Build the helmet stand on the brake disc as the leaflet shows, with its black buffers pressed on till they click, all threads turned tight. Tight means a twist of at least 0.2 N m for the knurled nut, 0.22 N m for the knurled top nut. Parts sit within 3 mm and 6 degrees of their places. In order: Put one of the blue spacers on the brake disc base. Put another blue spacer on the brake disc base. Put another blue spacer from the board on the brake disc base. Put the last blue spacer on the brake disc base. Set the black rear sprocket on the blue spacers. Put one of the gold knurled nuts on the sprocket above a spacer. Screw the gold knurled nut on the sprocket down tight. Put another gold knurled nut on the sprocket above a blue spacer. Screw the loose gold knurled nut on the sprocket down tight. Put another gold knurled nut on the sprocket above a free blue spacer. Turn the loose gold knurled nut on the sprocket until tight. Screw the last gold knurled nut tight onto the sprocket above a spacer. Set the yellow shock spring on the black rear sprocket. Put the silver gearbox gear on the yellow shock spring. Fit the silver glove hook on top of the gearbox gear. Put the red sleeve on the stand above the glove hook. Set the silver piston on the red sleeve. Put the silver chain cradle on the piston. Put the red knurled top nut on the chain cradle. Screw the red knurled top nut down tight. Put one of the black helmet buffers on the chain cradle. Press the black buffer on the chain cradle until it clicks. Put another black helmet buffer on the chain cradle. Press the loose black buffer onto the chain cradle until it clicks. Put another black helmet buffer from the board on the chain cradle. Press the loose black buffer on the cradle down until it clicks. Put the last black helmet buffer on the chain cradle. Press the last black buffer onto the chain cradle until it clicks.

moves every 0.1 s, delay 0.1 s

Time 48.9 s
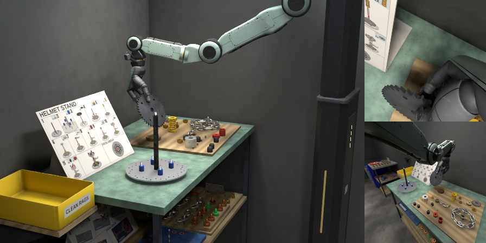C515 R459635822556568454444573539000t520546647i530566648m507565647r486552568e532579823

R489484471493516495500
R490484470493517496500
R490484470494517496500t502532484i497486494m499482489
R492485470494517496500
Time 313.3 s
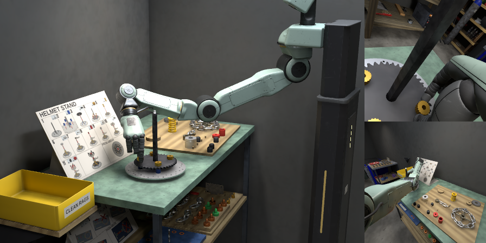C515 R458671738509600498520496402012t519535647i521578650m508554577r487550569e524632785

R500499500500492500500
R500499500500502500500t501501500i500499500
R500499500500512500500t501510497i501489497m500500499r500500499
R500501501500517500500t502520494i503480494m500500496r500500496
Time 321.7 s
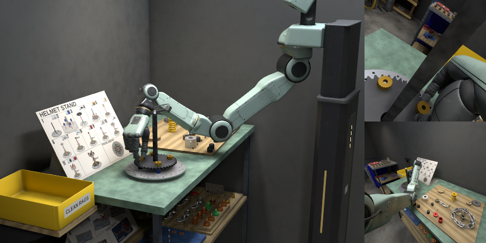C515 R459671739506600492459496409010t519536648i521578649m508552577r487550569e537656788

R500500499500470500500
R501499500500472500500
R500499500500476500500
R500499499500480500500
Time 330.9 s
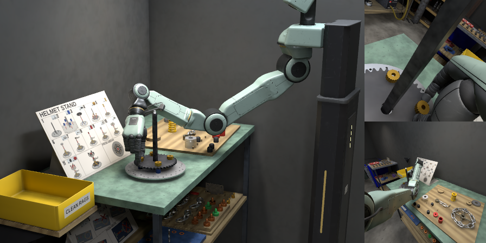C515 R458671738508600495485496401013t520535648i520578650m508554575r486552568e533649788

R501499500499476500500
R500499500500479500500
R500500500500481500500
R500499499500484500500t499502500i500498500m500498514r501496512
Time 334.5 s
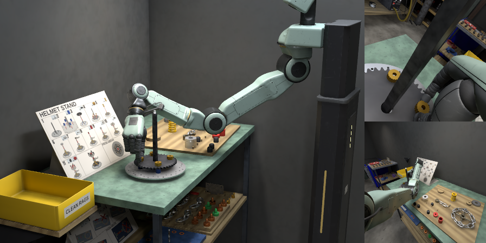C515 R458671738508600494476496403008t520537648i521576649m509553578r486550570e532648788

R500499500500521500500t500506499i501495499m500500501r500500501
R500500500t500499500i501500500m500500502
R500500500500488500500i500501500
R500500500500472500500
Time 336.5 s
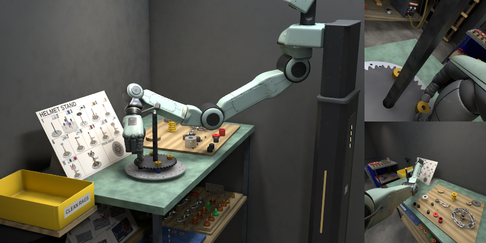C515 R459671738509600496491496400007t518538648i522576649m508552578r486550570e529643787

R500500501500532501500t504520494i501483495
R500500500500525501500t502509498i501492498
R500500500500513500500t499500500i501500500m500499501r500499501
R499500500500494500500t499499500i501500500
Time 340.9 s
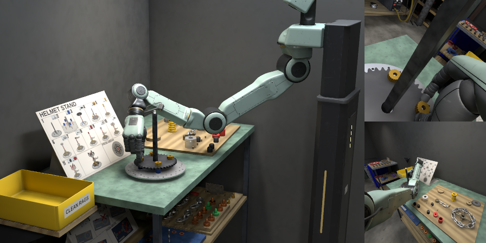C515 R459671738508600494477496403007t518538648i522575649m508553578r486550570e532648788

R500499501500521501500
Rt504519494i502482494r500501498
R499500500500501500500t503518495i501483495r500501499
Rt503517495i501484495
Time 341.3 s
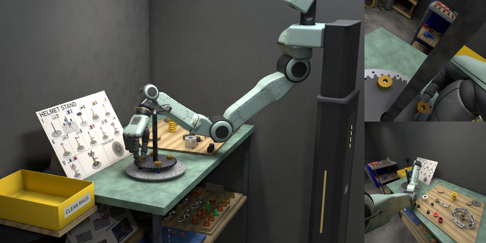C515 R459671738506600492454496411008t520537648i522576650m508554576r486551568e539657788

R500499500t502514496i502488496
R500500500500501500500t500505499i501495499
R500500500500502500500t499500500i501500500
R500499500500489500500i500501500
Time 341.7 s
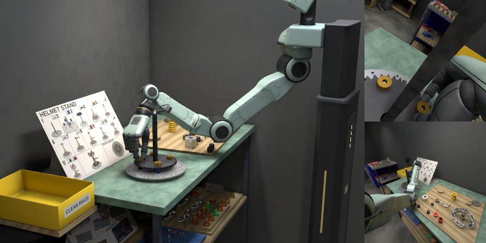C515 R459671738506600492452496412009t520536648i521576650m508554576r486552567e539657788

R499500500500473500500t500500499
R499500500500467500500t500499500i500500499
R500500499500469500500
R500499499500473500500
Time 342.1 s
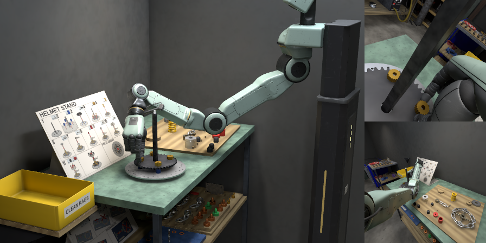C515 R458671738508600495488496401012t520535648i521578649m508554576r486552567e532649788

R500499500500477500500
R500500500500480500500
R500500500500482500500
R501499500500485500500i499503501m500499514r500497512
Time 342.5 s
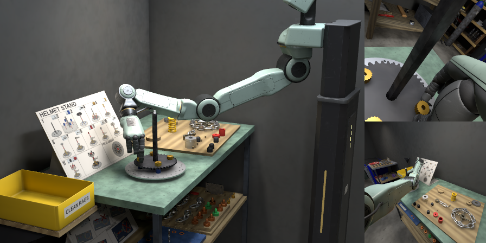C515 R458671738509600498522496403012t520534649i521578649m508554576r486552567e525633786

R501499500500491500500t501509498i500494499m500499512r500497511
R500500500500499500500t501519495i501485496m500500506r500499506
R499500500500509500500t502525492i503478493m500500496r500500497
R499500500500516500500m500500496
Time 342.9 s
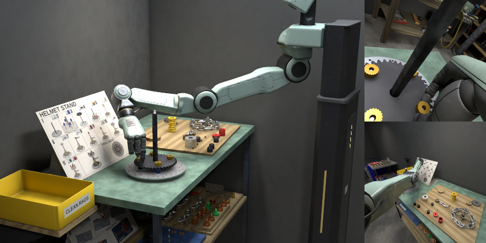C515 R459671738510600499531496405008t520537648i521576649m508552586r486549577e522625784

R500500500500518500500t502524492i503479493m500500496r500500497
R500499500500520500500m500500496r500501497
R500499500500523500500r500501497
R500500500500526500500m500500496r500501497
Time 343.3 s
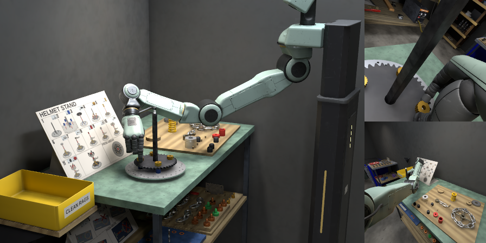C515 R459671738509600496502496400007t520538648i521576649m508552580r487549572e527639787

R500500501500529500500r500501497
R500500501500532500500
R499500500500527500500t501512497i502490497r500500499
R499499500500516500500t500499500i500499500m500500501r500499502
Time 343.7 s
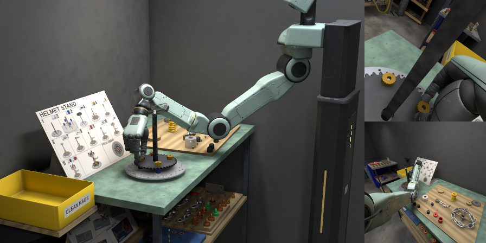C515 R459671739507600493459496409007t520538648i521576649m508552577r486551569e536654788

R499500500500498500500i500501500
R499500499500478500500
R499500500500468500500t500500499i500501500m500500501
R499500500500468500500
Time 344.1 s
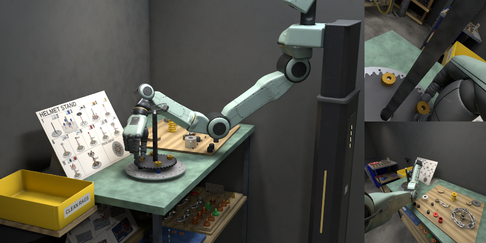C515 R458671738507600494471496404011t520535649i521578649m508552578r487550571e536654788

R500500499500471500500
R501499499500475500500t500501500
R501499500500479500500
R500499500500481500500i500499500
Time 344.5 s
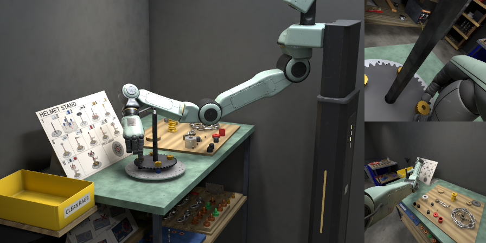C515 R459671738509600497513496401011t520535648i521578650m508552579r487550571e527638786

R500499499500483500500t499498501i499500501m500500511r500499509
R500499499500488500500t499499500i499501500
R500500500500496500500t500509498i501491498m500500507r500500505
R500500501500507500500t502521494i503480494m500501497r500501497
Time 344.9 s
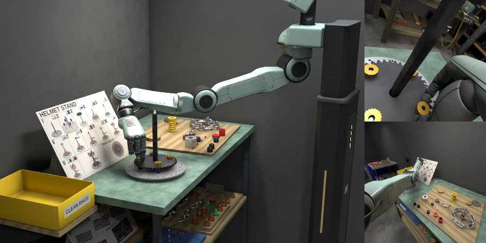C515 R459671738510600499534496406012t520534648i520579650m508552588r487548579e522624784

R500500501500514500500t502526492i504476492m500500496
R500500501500517500500m500500496r500500497
R500500500500519500500t503523492m500500496r500500497
R500500501500522500500r500500497
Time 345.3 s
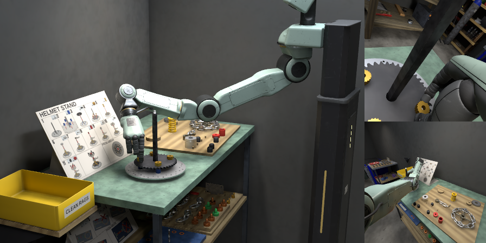C515 R459671738509600497513496401007t518537648i521575649m508552584r487549574e525634786

R500500501500525500500t504522493i503480493m500500496r500501497
R500500501500528500500t504521493i503481493m500500496r500501497
R500500501500531500500t504520494i503482494r500501497
R500500501500530500500t503513497i502488497r500500499
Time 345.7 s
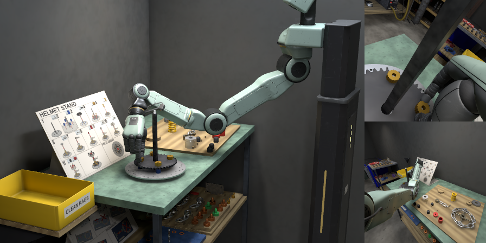C515 R459671738508600494474496404008t518538648i521576649m509553579r487550570e533649788

R500500501500519501500t500503499i500497499m500500502r500500501
R500500500500504500500t499500500i499500500r500499502
R499500499500484500500t500499500i499500500
R499500499500470500500t500499500i500500499
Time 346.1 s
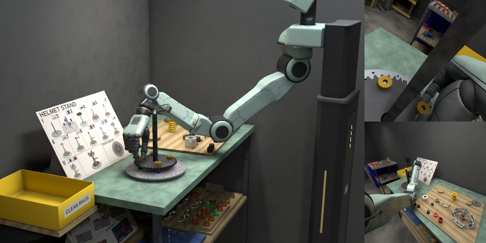C515 R459671738506600493456496410010t518536648i521577650m509553580r487550571e538657788

R499500500500467500500i500500499
R500500500500469500500
R501499500500474500500
R500499499500479500500
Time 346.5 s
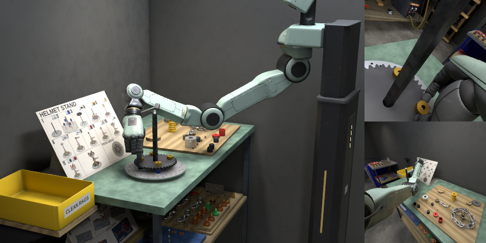C515 R458671738509600496502496400011t519535648i521578649m509553580r487549571e529643787

R500500499500481500500
R500499500500482500500t501501500i500502501m499500510r500499508
R500499500500486500500t502511498i501493499m499500507r500499506
R501499500500493500500t503520494i503483495m500500502r500500502
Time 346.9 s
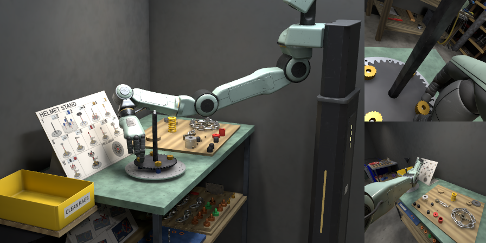C515 R458671738509600499530496405011t519535648i521579650m508552585r487548575e523628785

R500500500500503500500t503524492i504478493m500500496r500500496
R500500500500512500500i503480493
R500499500500516500500t503523492i503479493m500500496r500500497
R501499500500517500500m500500496r500501497
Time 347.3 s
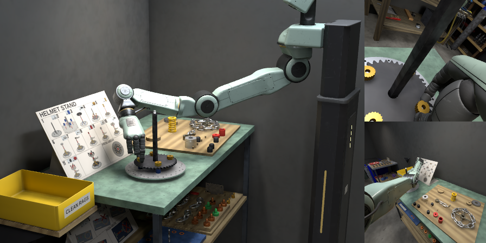C515 R458671739509600498523496403007t519538648i522577649m508552583r487548573e523629785

R501500500500521500500r500501497
R500500500500525500500m500500496r500501497
R500499500500527500500
R500500500500529500500m500501497r500501498
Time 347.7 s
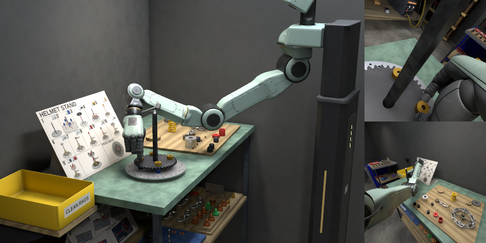C515 R458671739508600495489496401007t519538648i522576649m508552578r487550570e530644787

R500500500500532500500t503520494i502483495
R500499500499524500500t501509498i500493498m500501500
R500499500500511501500t499500500i500501500m500499501r500499501
R499500499500492500500t500499500
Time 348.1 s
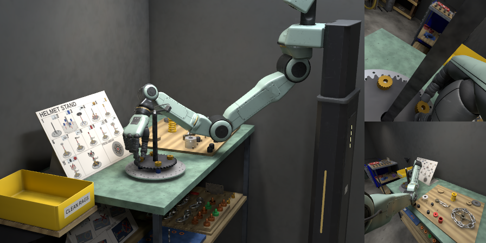C515 R459671739506599492453496412009t519537648i521577649m508553577r487550568e538657788

R499500499500474500500i500501500m500499501
R499500500500467500500
R499500500500469500500
R500500499500473500500
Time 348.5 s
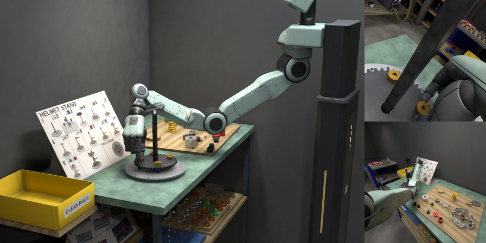C515 R458671738508600495487496401011t519535648i521578649m508552578r487549569e532649788

R500499499500477500500t500502499
R500499500500480500500
R500500500500481500500i501499500
R501500499500484500500t500498501i499499501m500500512r500499510
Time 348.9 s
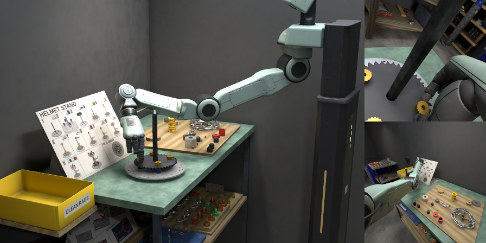C515 R458671738510600498522496402010t519536648i521578649m508552578r487549569e525633786

R501499499500490500500t500502500i499498500
R500499500500499500500t501513497i500489497m500501506r500500505
R499500501500509501500t502523493i503480493m500500497r500501497
R499500501500516500500t502524492i503479492
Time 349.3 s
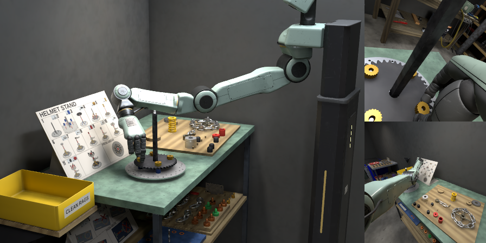C515 R459671738510600499531496405009t520537648i521576649m508552587r487549577e522624784

R500500500500518500500t503524492i504478492m500500496r500500497
R500500500500520500500m500500496r500500497
R500499501500523500500m500500496r500501497
R500500501500526500500i503479493m500500496r500501497
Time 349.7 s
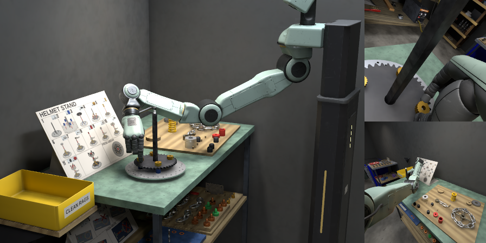C515 R459671738509600496502496400007t519538648i522575649m508552582r487549573e527639786

R500500501500529500500m500500496r500501497
R500500501500532500500
R500500501500527500500t502511497i501489497m500500499r500500499
R500499500500515500500t500499500i500499500m500500502r500500502
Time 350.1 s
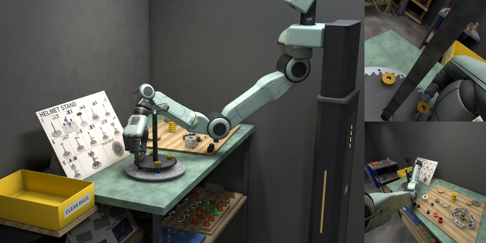C515 R459671739506600493459496409007t519538648i522576649m508552577r487550569e536654788

R499500500500498500500i500500499
R499500500500478500500t500499500i500501500
R499500500500468500500
R500500499500468500500
